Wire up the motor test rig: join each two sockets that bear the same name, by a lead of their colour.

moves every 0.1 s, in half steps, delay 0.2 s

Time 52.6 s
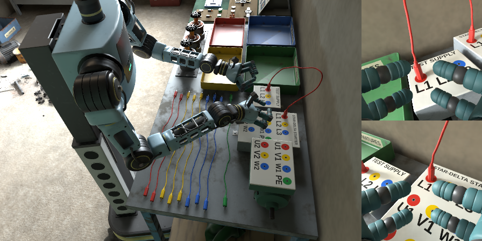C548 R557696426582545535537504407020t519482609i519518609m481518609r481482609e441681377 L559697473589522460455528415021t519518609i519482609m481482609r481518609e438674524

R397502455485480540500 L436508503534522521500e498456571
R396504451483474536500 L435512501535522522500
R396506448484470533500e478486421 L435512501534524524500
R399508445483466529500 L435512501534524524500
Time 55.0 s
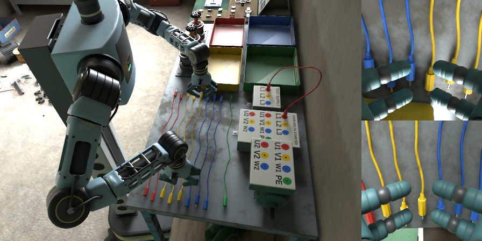C548 R477717368501600502598499479020t519482609i519518609m481518609r481482609e415650322 L502718475502600498402502519021t519518609i519482609m481482609r481518609e455659537

hold
R499500498
hold
hold
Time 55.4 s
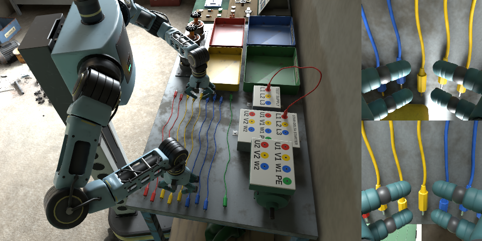C548 R476719365500600500598500481020t519482609i519518609m481518609r481482609e414649322 L500719476500600500402500521021t519518609i519482609m481482609r481518609e455659537

hold
hold
R497500503
R498500504
hold
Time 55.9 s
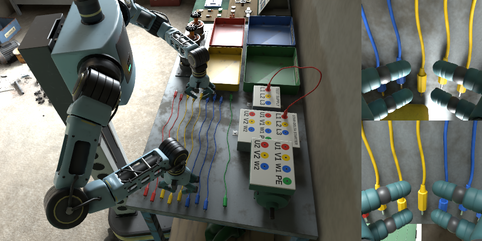C548 R476719364500600500598500481020t519482609i519518609m481518609r481482609e414649322 L500719476500600500402500521021t519518609i519482609m481482609r481518609e455659537

hold
hold
L498514501r500499500
L498530504t500498499i500503499m500503498r500496498
L498538504t500499500i500500501m500501500r500499500
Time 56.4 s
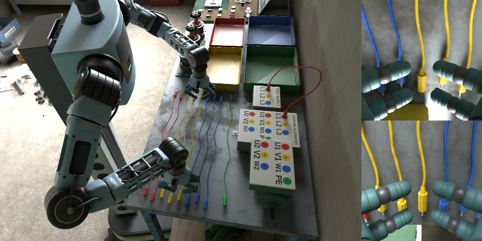C548 R476719365500600500598500480020t519482609i519518609m481518609r481482609e415649322 L500719476500600500402500521021t519518609i519482609m481482609r481518609e455659537

R498502501 L498536504t500497499i500504498m500504498r500496498
R500514503500502500500t500502499i500497498m500496498r500503498 L498526501t500500501i500500501m500500501r500500501
R500526503500504500500t500501500i500499500m500499500r500501500 L498516501t500503501i500497501m500496501r500504501
R500534503t500503499i500496498m500496498r500504498 Li500496501r500505501
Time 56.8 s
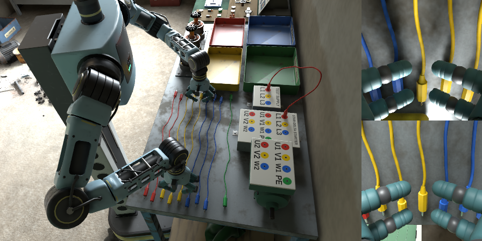C548 R476719365500600500598500480020t519482609i519518609m481518609r481482609e415649322 L500724476500600500402500521018t519517609i519483609m481484608r481516608e454660537

R498532501t500500501i500500501m500500501r500500501 L498504501t500505500i500495500m500494500r500506500
R498528501m500501501 L498506501m500494501r500505500
R498524501 L498508501m500495501r500505500
R498514501 Lm500496501r500504501
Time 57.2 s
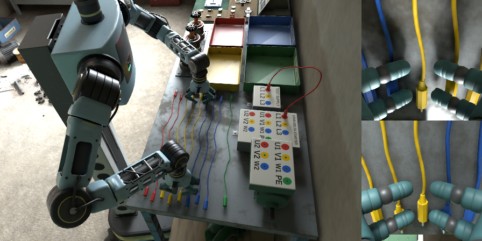C548 R477725365500600500598500479016t519484609i519516608m481515608r481484608e415652324 L500726476500600500402500521025t519521609i519480609m481481608r481520609e454661536

Lm500496502
Lm500495503r500503502
Rt500505500i500495500m500495500r500505500 Lt500495500i500505500m500502502r500498502
Lm500503502r500497502
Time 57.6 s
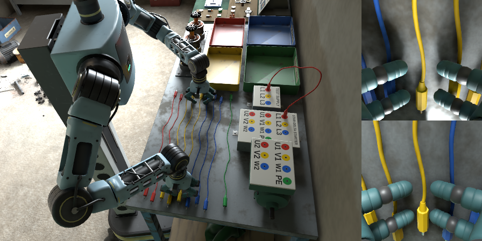C548 R476727365500600500598500479017t519483609i519516609m481516609r481484609e415652324 L500727476500600500402500521028t519522609i519478609m481479607r481522608e454661536

Rt500505500i500495500r500505500 Lt500495500i500505500m500503502r500496501
Rt500505500i500495500m500501500r500499500 Lt500495500i500505500m500504501r500496501
Rt500505500i500495500r500499500 Lt500495500i500505500m500504501r500496501
Rt500505500i500495500 Lt500495500i500505500m500504501r500496501
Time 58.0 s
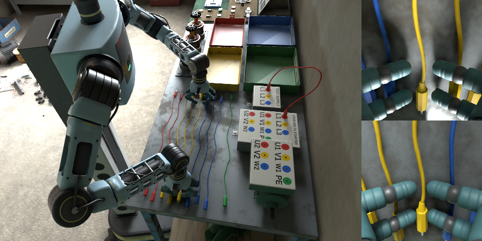C548 R476727365500600500598500479007t519489609i519512609m481513609r481487609e415652324 L500727476500600500402500521018t519517609i519483609m481483608r481518608e454661536

Rt500505500i500495500 Lt500495500i500505500m500504501r500496501
Rt500505500i500495500 Lt500495500i500505500m500504501r500496501
Rt500502499i500500499 Lt500495500i500505500m500499501r500501501
Rt500503497i500495497m500496498r500504498 Lt500495500i500505500m500498501
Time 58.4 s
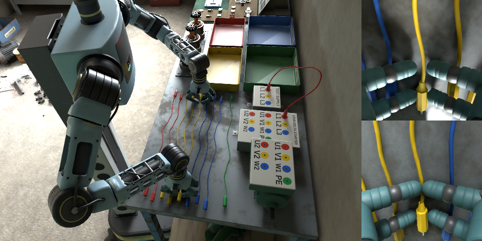C548 R476727365500600500598500479000t519494610i519508610m481514609r481486609e415652324 L500727476500600500402500521006t519511609i519489609m481488608r481513609e454661536

Rt500505496i500492494m500492496r500508496 Lt500495500i500505500
Rt500506495i500489493m500490494r500510494 Lt500495500i500505500
Lt500494499i500506499
Ri500490493 Lt500498498i500503498m500501500r500498500
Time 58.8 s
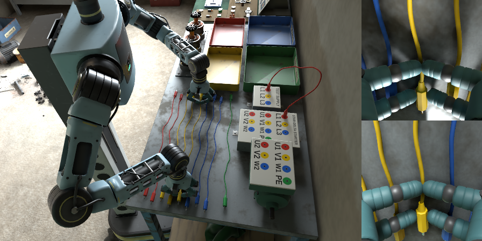C548 R476727365500600501598500479000t519494609i519508609m481513608r481488608e415652324 L500727476500600500402500521000t519507610i519492610m481487608r481514609e454661536

Lt500495496i500507495m500506497r500494497
Lt500493493i500510491m500509494r500491494
L498502501t500492493i500511491m500510494r500491494
R498494501 L498496501
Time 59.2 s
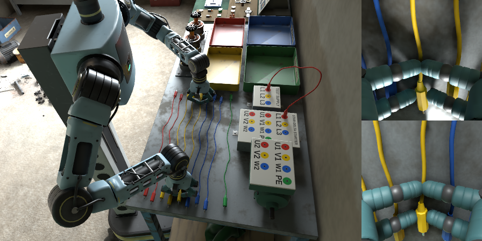C548 R476727365500600500598500479000t519494609i519507609m481512608r481488608e415652324 L500727476500600500402500521000t519506610i519493610m481488608r481512608e454661536

R498484501 L498486501t500494496i500509494m500506497r500494497
R498466501 L500466500t500496497i500506496m500503499r500497499
R497452500 L498452501
R497460500 L498460501
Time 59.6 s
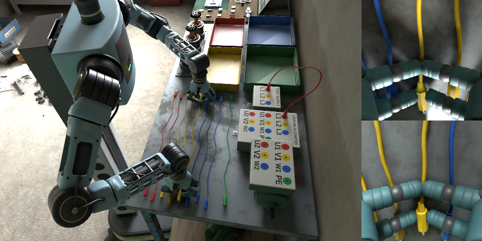C548 R477726365500600500598500479000t519494609i519507609m481512608r481488608e415652324 L500726476500600500402500521000t519505610i519493610m481488608r481512608e454660537

Lm500503498
hold
hold
hold
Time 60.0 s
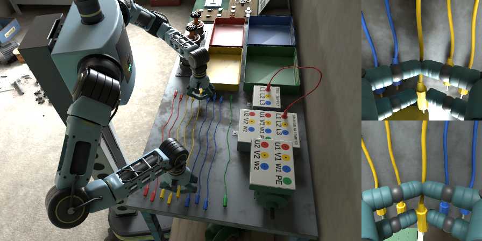C548 R476720365500600500598500479000t519494609i519507609m481512608r481488608e415650323 L500720476500600500402500521000t519505610i519493610m481488608r481512609e455659537

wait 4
L498500501
hold
hold
R507486502503502497500t500509493i500487489m500488491r500512491 L503484497495498497500
R517472504506506495500t500509492i500485488m500487490r500514489 L511468491492494494500
R529456509512510487500m500487490 L521450487482486489500
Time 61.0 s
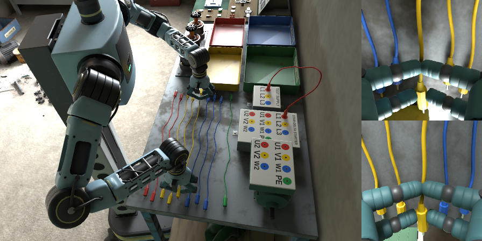C548 R476720365500600500598500479000t519494609i519507609m481512608r481488608e415650323 L500720477500600500402500521000t519505610i519493610m481488608r481512609e455659537

R539446514518516481500t500509492m500487490 L527440485476480484500e490482525
R550438520524518476500 L533434487469474479500e487478530
R558436527527520476500 L538430486466474479500
R567434534529522475500 L545430485464474481500
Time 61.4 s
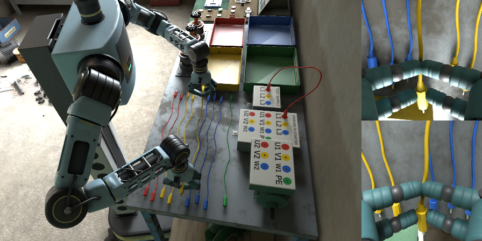C548 R481714367506600507596496474000t519495609i519507609m481512608r481489608e413649323 L504713474506599492401507514000t519505610i519493610m481488608r481512609e454657540

R575432540530524474500 L551428485466474482500
R585430548530524474500 L558430484466474482500
R591432553530524474500e543540518 L561432484466476482500
R594434559530524474500 L562436486466478482500
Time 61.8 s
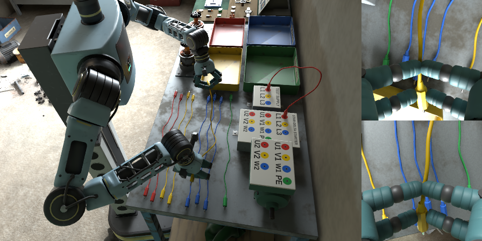C548 R495701374524594523590488458000t519495609i519507608m481511608r481489608e414655327 L513699471522594472402521493000t519505610i519493610m481488608r481512609e451654544

R597436562530526474500 L565440489467478484500
R599440565530526474500 L565444489467480484500
R602444565530526474500 L567450489467480484500
R603448566530526474500 L567454489466478482500
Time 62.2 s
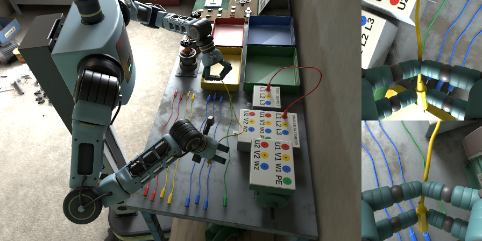C548 R509691383539586533582484444000t519495609i519507608m481511608r481489608e422661330 L523689469534585460406526477000t519505610i519493610m481488609r481512609e451654544

R603452569529524472500 L569460488467476481500
R603456569527524471500 L567464489467476481500
R602464568527524471500 L567470489469474479500
R598470563527524471500 L563476490469472479500
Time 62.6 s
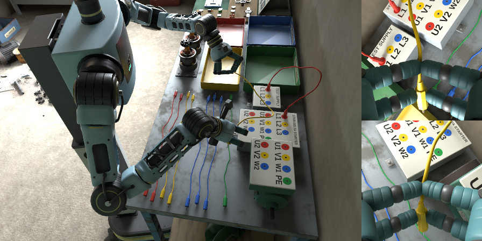C548 R530680396559570540568484428000t519495609i519507608m481511608r481489608e437672342 L537680466549571449414529457000t519505610i519493610m481488609r481512609e452657541

R591478559526522472500 L560484490469470477500
R584484554524520473500 L556490491470468478500
R579490551522518473500 L550496491472468477500
R575498546522516473500 L547502490472468477500
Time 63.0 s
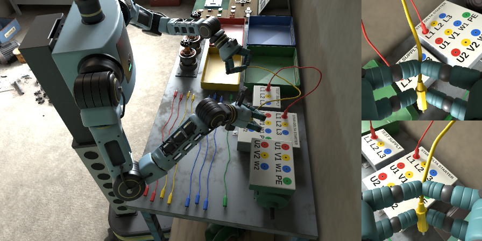C548 R548675407574553541555487417000t519495608i519507608m481511608r481489608e444677356 L549676465566554447427529439000t519505610i519493610m481488608r481512609e451662536

R569504543520516474500 L546506489473468476500
R565510538520516474500 L543510489473468476500
R562516534520516474500 L542516490473466476500
R559522531522514473500 L539522490473466476500
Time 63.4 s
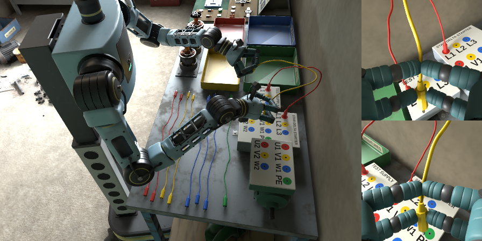C548 R560674414583538540546491412000t519495608i519507608m481511608r481489608e447679365 L558675464579538452441527424000t519505610i519493610m481488609r481512609e449669528

R556530528522514473500 L538530488473468476500
R552538523522516473500 L536538487475468474500
R550548520523516475500 L536546487475470474500
R543558513520516477500 L531554486477474480500
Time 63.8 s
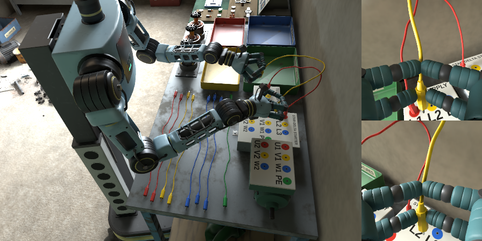C548 R572677420592518535536497407000t519495608i519507608m481511608r481489608e450679379 L567679462592516465463519409000t519505610i519493610m481488608r481512609e444678505

R536564508517512483500 L527556485481482485500
R524558503509508489500 L518550487489488491500
R516546500 L511538491
R507526499 L503522495
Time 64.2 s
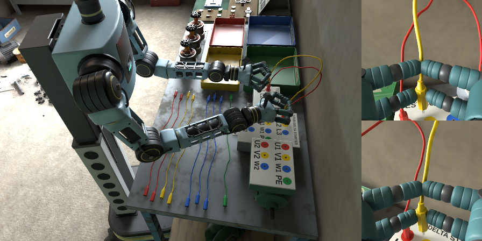C548 R580685422596503529529504404000t519495608i519507608m481511608r481489608e454678385 L572686461597502477477511403000t519505610i519493610m481488608r481512609e444679492

hold
R497502500
hold
hold
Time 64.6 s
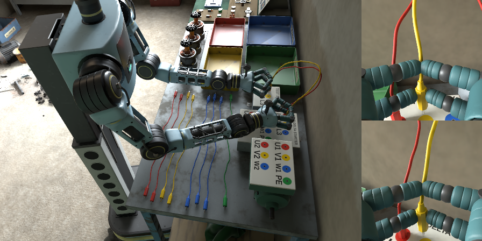C548 R582691422596500527527505404000t519495608i519507608m481511608r481489608e457677385 L574691460598500479479510403000t519505610i519493610m481488608r481512609e446678488

hold
hold
L500498500
hold
hold
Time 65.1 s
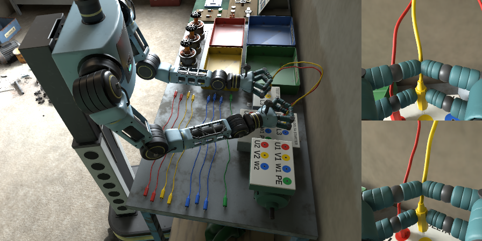C548 R582691422596501527527505404000t519495608i519507608m481511608r481489608e457677385 L574691460598500479479510403000t519505610i519493610m481488608r481512609e446678488

hold
R497508500502500499500 L499508498498500501500
R496518498 L499520498497500503500
R496522498 L499526498
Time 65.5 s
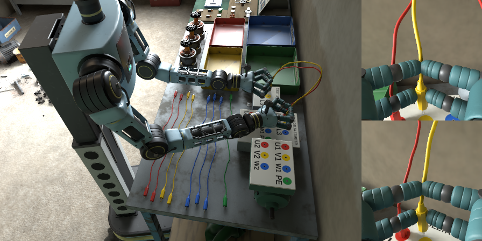C548 R582691422596501527527505404000t519495608i519507608m481511608r481489608e457677385 L574691460598500479479510403000t519505610i519493610m481488608r481512609e446678488

R497522497 L497524500
R497518500 L497520500
R497518500 L497516500
R497514500 L497514500
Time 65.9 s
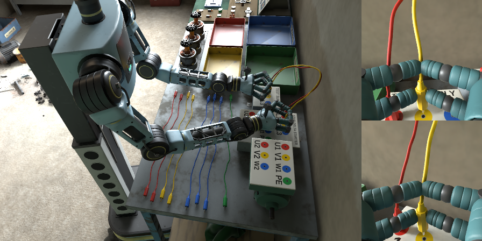C548 R582696421596500527527506404000t519495608i519506608m481511608r481489608e458677384 L574696460598501479479508402000t519505610i519493610m481488608r481512609e447678488

R497512500 L497510500
L497508500
Li500507495m500504497r500496497
Lt500495497m500505497r500495497
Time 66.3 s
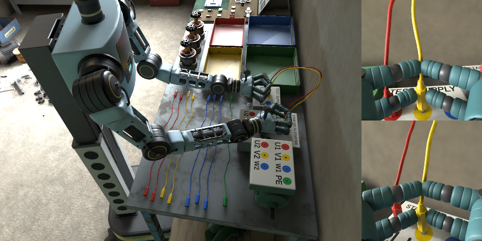C548 R582698421596500527527506404000t519495608i519506608m481511608r481489608e458676384 L574698460598501479479508403000t519505610i519493610m481488608r481512609e448678488

Lt500495496i500508494r500495496
Lt500496497i500506496m500504498r500496498
Lm500503498r500497498
hold
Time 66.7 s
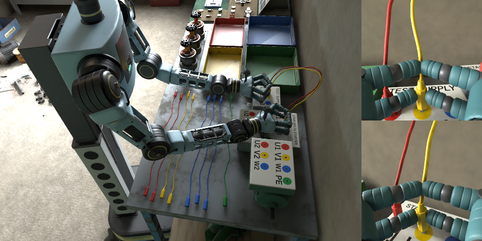C548 R582698421596500527527506404000t519495608i519506608m481511608r481489608e459676384 L574698460598501479479508403000t519505610i519493610m481488608r481512608e448678488

hold
Lm500504498r500496498
Rt500510492i500485487m500486489r500514489 Lt500495496i500507495m500505497r500496497
R500506500t500514486i500479478m500480480r500521480 L500506500i500508495r500495497
R501512502t500517482i500476471m500477474r500524473 L501512502t500494496i500509494m500506496r500494496
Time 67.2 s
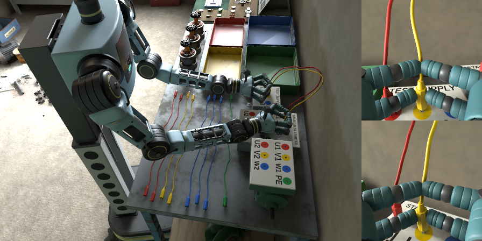C548 R582698421596500527527506404000t519495608i519506608m481511608r481489608e459676384 L574698460598501479479508403000t519505610i519493610m481488608r481512608e448678488

R501518502 L501518502i500508494m500505497r500495497
R501522502m500477474 L501520502t500496497i500506496m500503498r500497498
R501522502 L500524500
R501528502 L503528500m500504498
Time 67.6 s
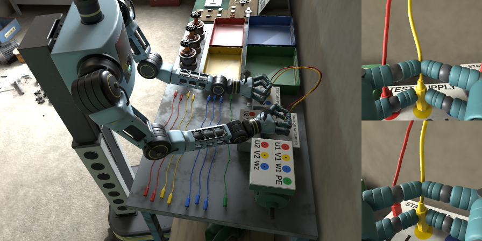C548 R582699421596499527527506404000t519495608i519505608m481511607r481490608e460676384 L574699460598500479479508403000t519505610i519493610m481488608r481511608e449677488

R504528502 L506524500m500503499
hold
L504508499r500499500
hold
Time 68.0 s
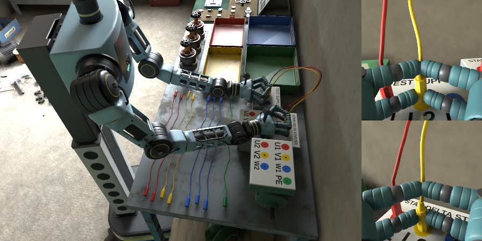C548 R582701421596499527527505404000t519495608i519505608m481511607r481490607e461675385 L574702460598500479479508403000t519505609i519493610m481489607r481510607e450677488

hold
hold
L502502499
L499498498
Lt500500498i500502497m500501500r500501500
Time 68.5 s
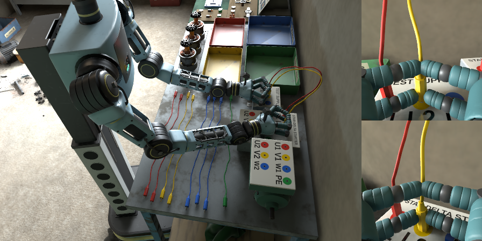C548 R582701421596500527527505404000t519495608i519505608m481511607r481490607e462675385 L574702460598501479479508402000t519505609i519493610m481489607r481510607e451677488

L502498499t500507500i500495499m500497501r500504502
Lt500511500i500491500m500495502r500506502
Lt500510500i500491500m500495501
Lm500495501
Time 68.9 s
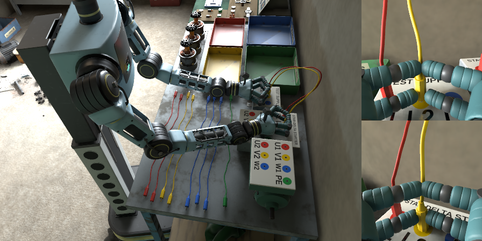C548 R582701421596500527527505404000t519495608i519505608m481511607r481490607e461675385 L573702460598501479479508403005t519511609i519490609m481487608r481513608e449677488

L504502502m500497500
Lm500499500r500501500
L504500502
L506490500m500501500
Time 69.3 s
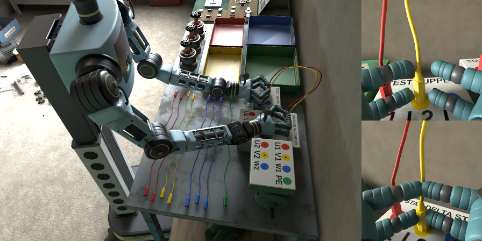C548 R582701421596500527527506404000t519495608i519505608m481511607r481490607e461675385 L573701460598500479479508403017t519517609i519484609m481483609r481516609e450677488

L508478501
L510468499
L510468499
L510476499
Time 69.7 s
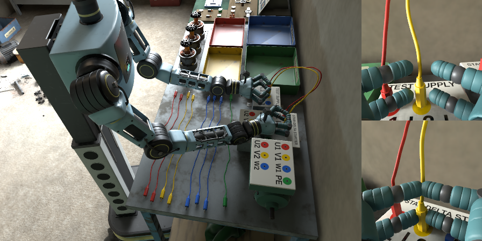C548 R582701421596500527527506404000t519495608i519505608m481511607r481490607e461675385 L574699460598501479479508403017t519517609i519484609m481483609r481516609e449677488

hold
hold
Lt500495500i500505500m500505500r500495500
hold
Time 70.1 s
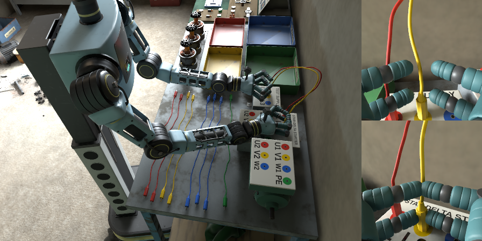C548 R582701421596500527527506404000t519495608i519505608m481511607r481490607e461675385 L575695460598501479479508403017t519517609i519484609m481484609r481516609e449677487

Lt500495500i500505500m500505500r500495500
Lt500495500i500505500m500505500r500495500
Lt500495500i500505500m500505500r500495500
Lt500495500i500505500m500505500r500495500
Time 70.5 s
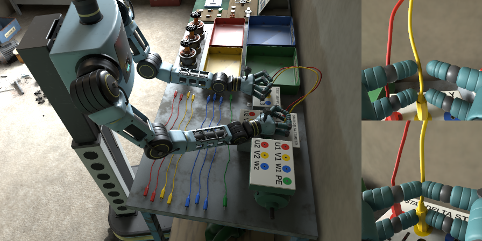C548 R582701421596500527527506404000t519495608i519505608m481511607r481490607e461675385 L575695459598500479479508402005t519511609i519489609m481489609r481511609e449677487

L503504500t500495500i500505500m500499500r500501500
L503510500t500495500i500505500m500499499r500501499
L503514500t500495500i500505500
L503518500t500494499i500506499
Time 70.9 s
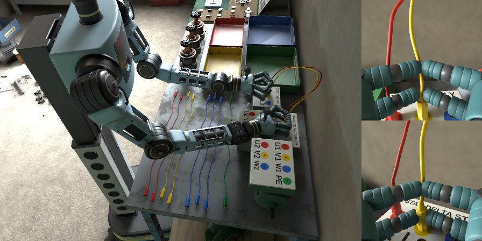C548 R582701421596500527527506404000t519495608i519505608m481511607r481490607e461675385 L575695460598500479479508403000t519506610i519493610m481489610r481510610e449677487

L503520500t500498498i500503497m500502499r500499499
L504524502t500493494i500511491m500510494r500491494
L504526502t500487487i500520480m500519484r500481484
L504526502t500482480i500525469m500525472r500475473
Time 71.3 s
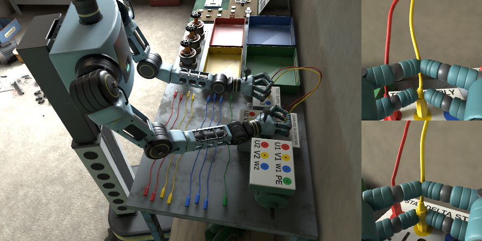C548 R582701421596500527527506404000t519495608i519505608m481511607r481490607e461675385 L575696459598500479479508402000t519505611i519493611m481488610r481511609e449677487

Lt500482479i500526466m500526469r500475471
Lm500525470r500477473
Li500525467m500524471
Lt500482480m500524472
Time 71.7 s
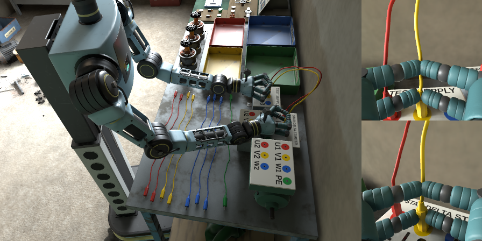C548 R582701421596500527527506404000t519495608i519505608m481511607r481490607e462675385 L575697459598500479479508402000t519504609i519494610m481491608r481508608e450677488

hold
hold
R501512502 L506512500
R501504502i500477472r500523474 L504502502
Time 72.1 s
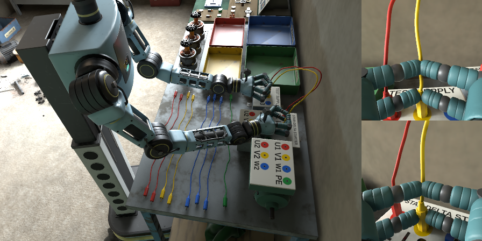C548 R582701421596499527527505404000t519495608i519505608m481511607r481490607e462675385 L575697459598500479479508402000t519504609i519494610m481491608r481508608e450677488

R501500502t500513487i500481479m500480481r500519480 L504500502t500487485i500521475m500520478r500481479
Rt500501495i500494492m500492493r500508493 Lt500499494i500507490m500508492r500493492
Rt500489500i500509500m500504500r500495500 L503500500t500512499i500491498m500493500r500507500
Rt500487501i500513502m500507502r500492502 Lt500514501i500487500m500489502r500510501
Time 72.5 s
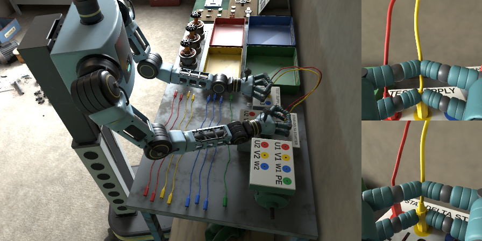C548 R582701421596501528527506404000t519495608i519506608m481511607r481490607e461676384 L575697460598501479479508403000t519504609i519495609m481492607r481508608e449677488

Rt500487502i500514503m500508502r500492502 Lm500487504r500512502
Rt500494501i500508502m500507502 Lr500510503
Rt500499501m500503501r500498501 Lm500497502r500503502
Ri500501500m500500501 Lr500500501
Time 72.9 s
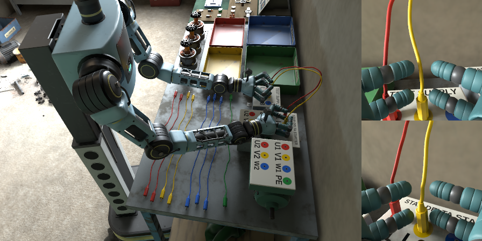C548 R583701422596500527527506404020t519481609i519517609m481518609r481482609e461676385 L576697460598501479479508402017t519518609i519484608m481483608r481517608e449677488

R487496498t500501500i500499500m500499500r500501500 L489496502
R478492496 L478492506r500498499
R456486501498498501500 L468488509504502502500m500501499
R437476510494496502500m500499500 L461484513507506505500
